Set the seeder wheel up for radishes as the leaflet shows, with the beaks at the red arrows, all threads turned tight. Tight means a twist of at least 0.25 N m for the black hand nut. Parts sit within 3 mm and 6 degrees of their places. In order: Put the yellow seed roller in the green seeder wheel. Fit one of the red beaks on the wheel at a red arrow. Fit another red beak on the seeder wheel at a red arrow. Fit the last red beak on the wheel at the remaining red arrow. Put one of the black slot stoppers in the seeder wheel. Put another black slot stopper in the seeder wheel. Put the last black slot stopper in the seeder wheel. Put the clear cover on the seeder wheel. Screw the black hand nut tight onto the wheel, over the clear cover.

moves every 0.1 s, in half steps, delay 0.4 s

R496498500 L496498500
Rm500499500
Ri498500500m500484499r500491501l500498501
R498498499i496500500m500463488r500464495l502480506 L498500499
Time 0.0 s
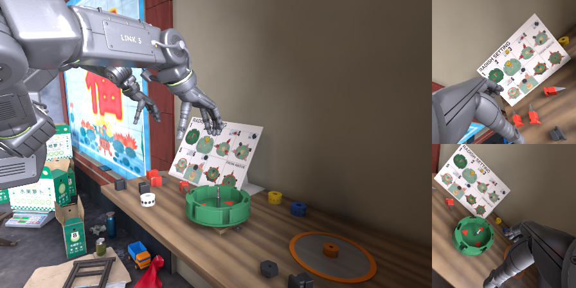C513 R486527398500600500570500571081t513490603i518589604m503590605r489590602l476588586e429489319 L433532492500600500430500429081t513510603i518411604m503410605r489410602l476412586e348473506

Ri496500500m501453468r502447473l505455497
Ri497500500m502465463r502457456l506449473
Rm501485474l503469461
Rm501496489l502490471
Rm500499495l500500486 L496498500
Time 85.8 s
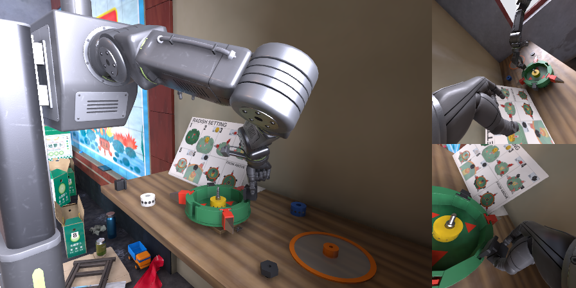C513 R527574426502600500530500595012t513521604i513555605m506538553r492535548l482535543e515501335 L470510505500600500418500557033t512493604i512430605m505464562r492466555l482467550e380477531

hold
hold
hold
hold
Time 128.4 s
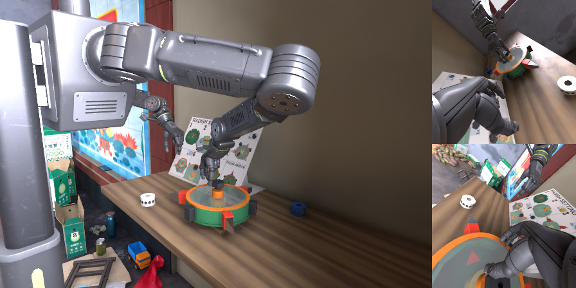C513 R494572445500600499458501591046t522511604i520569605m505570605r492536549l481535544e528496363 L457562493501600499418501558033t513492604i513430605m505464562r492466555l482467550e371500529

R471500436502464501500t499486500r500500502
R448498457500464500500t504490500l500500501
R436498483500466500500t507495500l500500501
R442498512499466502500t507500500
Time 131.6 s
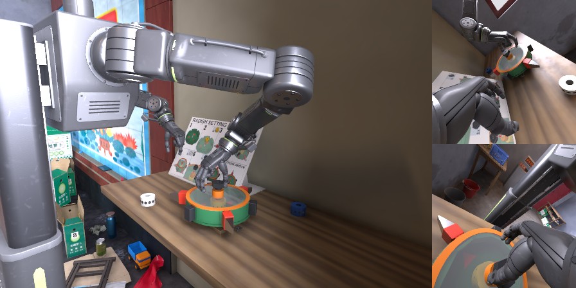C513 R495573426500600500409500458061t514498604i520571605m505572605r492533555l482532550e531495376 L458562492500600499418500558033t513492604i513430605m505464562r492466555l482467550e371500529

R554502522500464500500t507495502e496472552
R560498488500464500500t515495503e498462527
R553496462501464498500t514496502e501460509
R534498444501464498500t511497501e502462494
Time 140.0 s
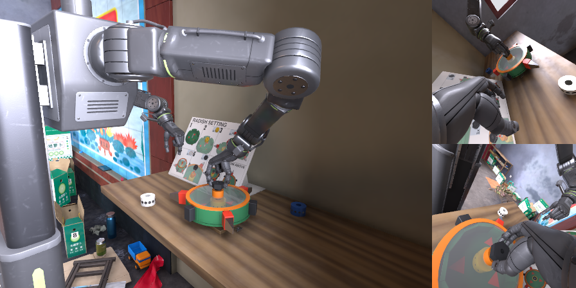C513 R501573435499600500413499549033t512516604i521561605m506562606r492536547l482535543e529490363 L458562493500600499418501558033t513492604i513430605m505464562r492466555l482467550e371500529

R500500496500594500500t507530490i497483495m499484494e478516438
R497500497500596500500
R499498497502582501500
R499498497502564501500
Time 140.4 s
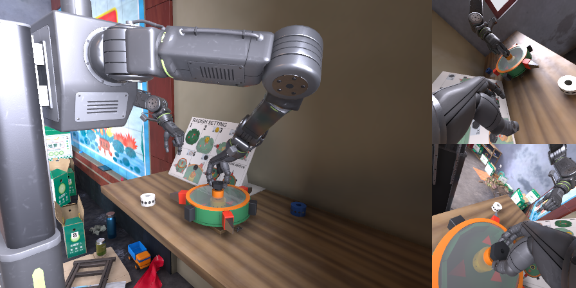C513 R501573435500600499430500571032t512516604i521561605m506562606r492536547l482535543e528490357 L458562493501600499418501558033t513492604i513430605m505464562r492466555l482467550e371500529

R499498497502540501500
Rt510529490
hold
hold
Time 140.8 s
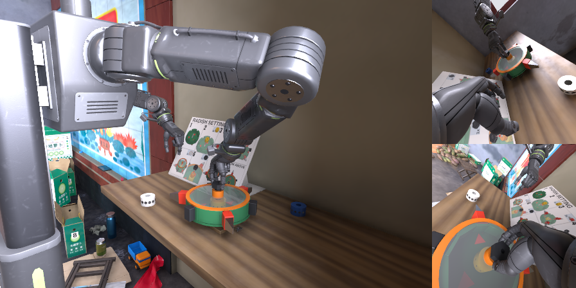C513 R501573434500600499469501595032t510517604i521561605m506562605r492536547l482535543e524493350 L458562493500600499418501558033t513492604i513430605m505464562r492466555l482467550e371500529

Rt512530490i496483495
hold
R499498497501510498500
R499498497501520498500
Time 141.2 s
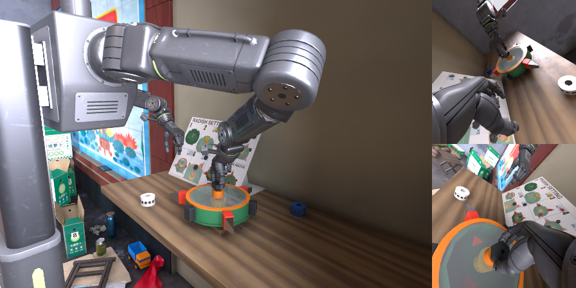C513 R501573434499600500477500597032t510517604i522561605m506562605r492536547l482535543e524494348 L458562493500600499418501558033t513492604i513430605m505464562r492466555l482467550e371500529

R499500497500538500500t513530489
R499500497500556500500
R499498497500562500500
R501498498501556498500
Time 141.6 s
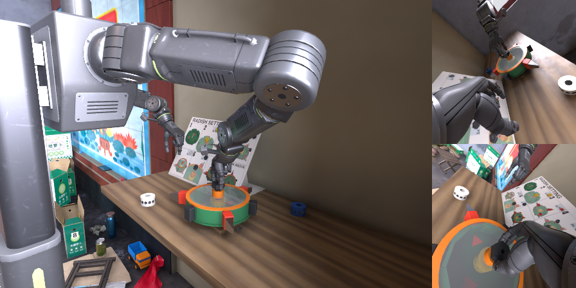C513 R501573434500600500481500598032t510517604i521561605m506562605r492536547l482535543e524495348 L458562493500600499418501558033t513492604i513430605m505464562r492466555l482467550e371500529

R501498498503542499500
hold
Rt516530489i496482495
R500498500500508500500
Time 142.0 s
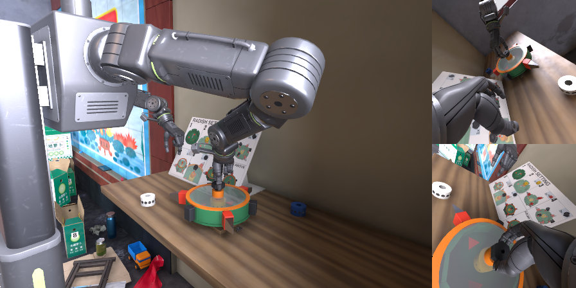C513 R501573434500600499509501600032t510517604i521561605m506562605r492536547l482535543e523498347 L458562493500600499418501558033t513492604i513430605m505464562r492466555l482467550e371500529

Rt518530489
hold
Rt513524493i497486496m499487496
Rt505508499i499495499m499496499
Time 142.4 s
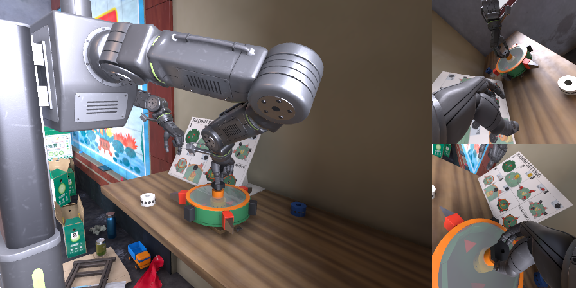C513 R501573434500600500518500598032t509517604i521561605m506562605r492536547l482535543e522499347 L458562493500600499418501558033t513492604i513430605m505464562r492466555l482467550e371500529

Rt500499500i500501500m500501500
Rt500499500m500502500
Rt501499500i499502500m500502500
Rt501498500i500502500m500502500
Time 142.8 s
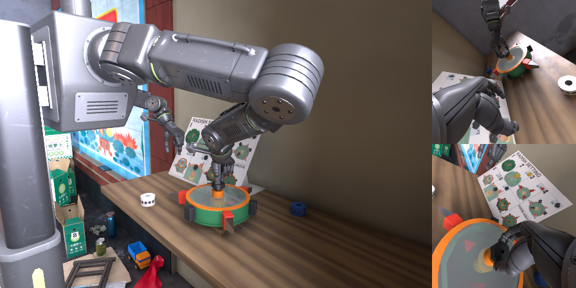C513 R501573434500600500519500598033t509516604i522561605m506562605r492536547l482535543e522499347 L458562493500600499418501558033t513492604i513430605m505464562r492466555l482467550e371500529

Rt502494500i500505500m500505500r500499501l500500501
Rt503490500i499511500m500510500r500499504l501498502
Rt503489500i499511500m500511500r500499503l500498504
Rt502493500i499507500m500507500r500499506l500499503
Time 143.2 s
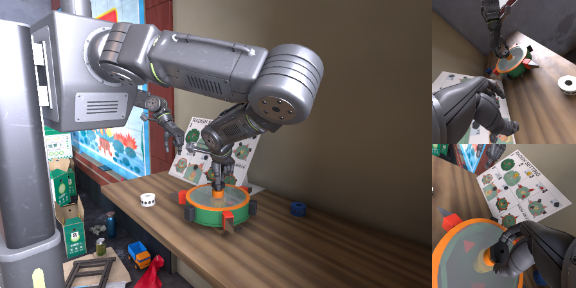C513 R501573434500600500520500598038t508514604i522564606m506565606r492536547l482535543e522499347 L458562493500600499418501558033t513492604i513430605m505464562r492466555l482467550e371500529

Rt502497500i499503500r500499504
Rt501500500r500499504l500500501
Rr500500502l500500501
Rl500500501
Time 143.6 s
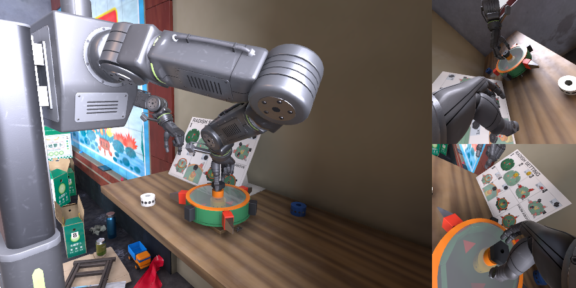C513 R501573434500600500520500598060t511503604i521575606m506576606r492534551l482533546e522499347 L458562493500600499418501558033t513492604i513430605m505464562r492466555l482467550e371500529

Rl501500501
Rl501500501
Rl500500501
Rl500500502
hold
R499488497500498500500
R497468497500496500500
R510446495
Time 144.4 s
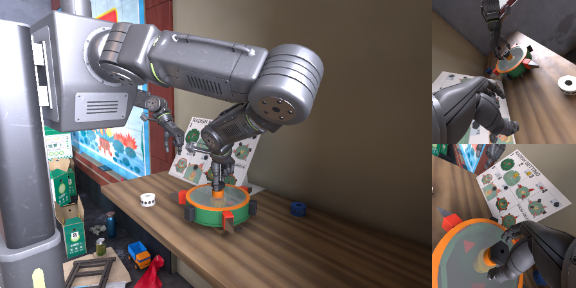C513 R501573434500600500520500598061t512503604i520576606m506576606r492534555l482533549e522499347 L458562493500600499418501558033t513492604i513430605m505464562r492466555l482467550e371500529

R533430491
R565426481500498500500
R597432470
R611440450
R608446423
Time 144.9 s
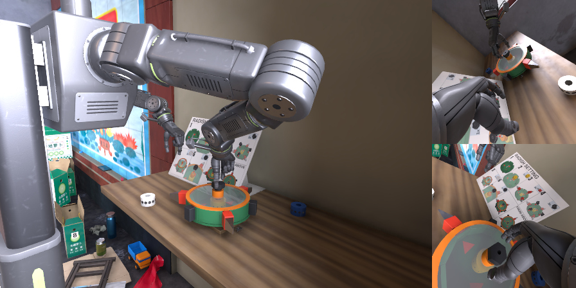C513 R502567434500600500519500598061t512503604i520576606m506576606r492534555l482533550e521496344 L458562493500600499418501558033t513492604i513430605m505464562r492466555l482467550e371500529

R590448403
R564454392
R542462400
R525470417e439488445
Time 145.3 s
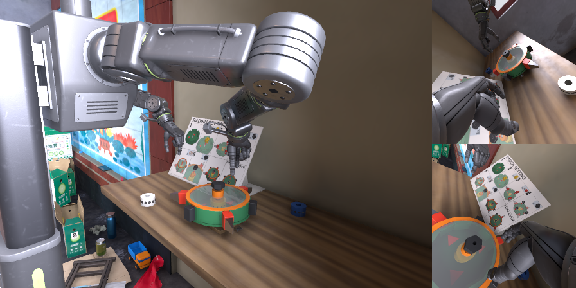C513 R517557429500600500518500598061t512503604i520576606m506576606r492534555l482533550e515489333 L458562493500600499418501558033t513492604i513430605m505464562r492466555l482467550e371500529

R515480442e456496464
R507488464
hold
hold
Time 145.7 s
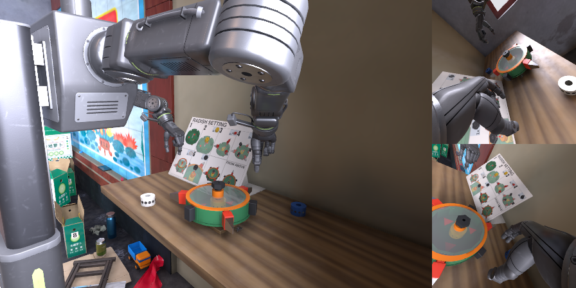C513 R528550412500600501518500598061t512503604i520576606m506576606r492534555l482533550e502485320 L458562492500600499418501558033t513492604i513430605m505464562r492466555l482467550e371500529

R499498497
hold
hold
hold
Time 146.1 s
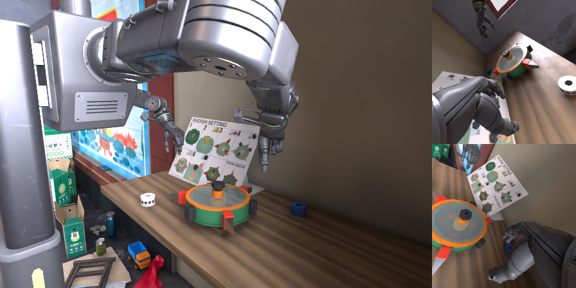C513 R529548406500600500518500598061t512503604i520576606m506576606r492534555l482533550e499485317 L458562493500600499418501558033t513492604i513430605m505464562r492466555l482467550e371500529

hold
hold
hold
hold
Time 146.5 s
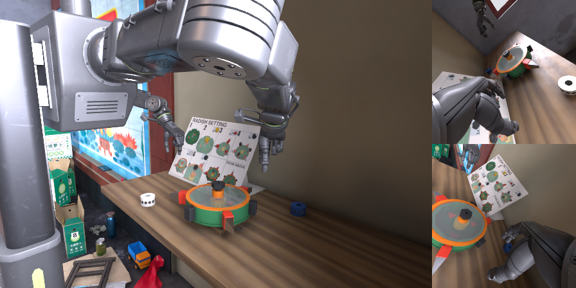C513 R529548406500600500518500598061t512503604i520576606m506576606r492534555l482533550e499485317 L458562493500600499418501558033t513492604i513430605m505464562r492466555l482467550e371500529

hold
hold
hold
hold
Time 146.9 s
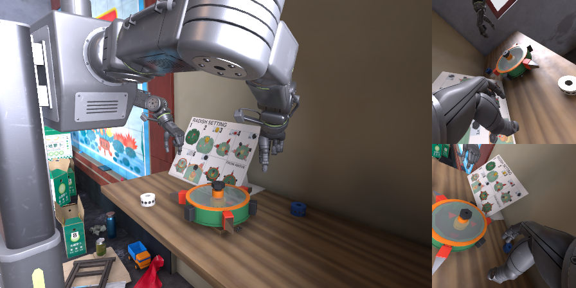C513 R529548406500600500518500598061t512503604i520576606m506576606r492534555l482533550e499485317 L458562493500600499418501558033t513492604i513430605m505464562r492466555l482467550e371500529

done
